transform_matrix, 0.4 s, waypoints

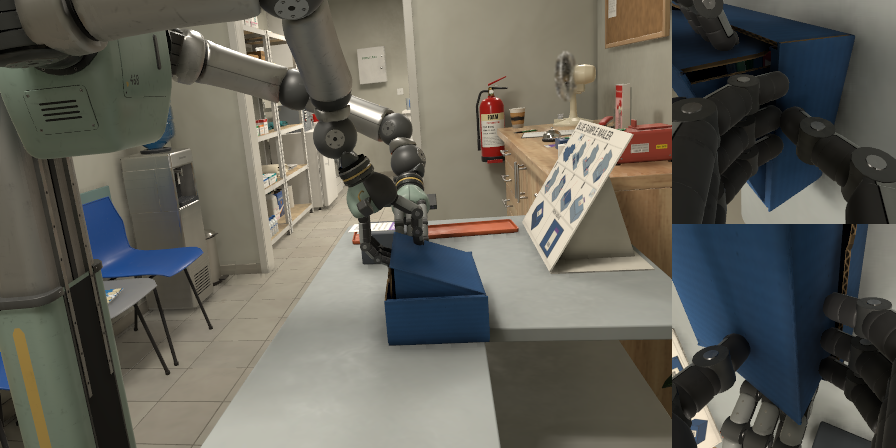R 544 26 111, 43 6 -90, -90 8 -43, 44, tips 0 -31 144, 23 32 147, 0 31 147, -23 30 146. L 568 99 82, -6 -77 -64, 6 64 -77, 0, tips 0 6 144, 23 -7 148, 0 -8 147, -23 -6 148. Base. Camera 500 -980 393, -7 97 -22, 99 5 -10
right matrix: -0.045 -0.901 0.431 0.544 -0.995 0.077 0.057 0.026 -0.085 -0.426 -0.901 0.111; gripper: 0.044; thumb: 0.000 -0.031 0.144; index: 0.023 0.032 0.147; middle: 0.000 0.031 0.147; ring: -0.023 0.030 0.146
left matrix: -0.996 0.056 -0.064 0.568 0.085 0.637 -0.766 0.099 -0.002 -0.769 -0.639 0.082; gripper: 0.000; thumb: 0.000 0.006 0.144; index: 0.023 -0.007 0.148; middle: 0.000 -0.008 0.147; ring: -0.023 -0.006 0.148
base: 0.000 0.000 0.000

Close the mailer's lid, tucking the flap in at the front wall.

right matrix: -0.028 -0.905 0.425 0.543 -0.992 0.077 0.099 0.025 -0.122 -0.419 -0.900 0.109; gripper: 0.041; thumb: 0.000 -0.030 0.144; index: 0.023 0.031 0.147; middle: 0.000 0.030 0.147; ring: -0.023 0.029 0.146
left matrix: -0.996 0.056 -0.066 0.566 0.086 0.647 -0.758 0.098 0.001 -0.761 -0.649 0.075; thumb: 0.000 0.005 0.143; index: 0.023 -0.001 0.146; middle: 0.000 -0.004 0.146; ring: -0.023 -0.001 0.145
